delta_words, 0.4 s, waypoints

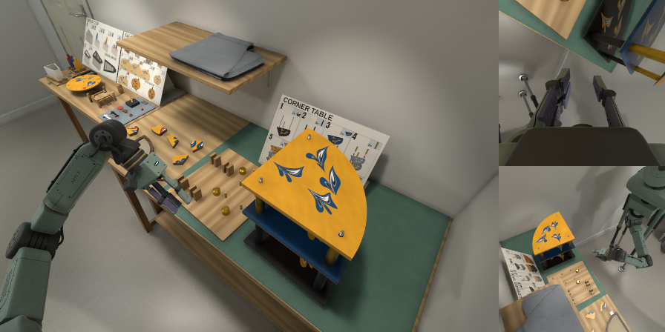R -197 598 454, 62 74 -27, 77 -64 -2, 40. Base. Camera 1604, 0 71 70, 100 0 0

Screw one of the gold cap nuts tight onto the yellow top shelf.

R left 54 down 89 near 56 tipaway 5 ccw 13 tipleft 33 B500500500
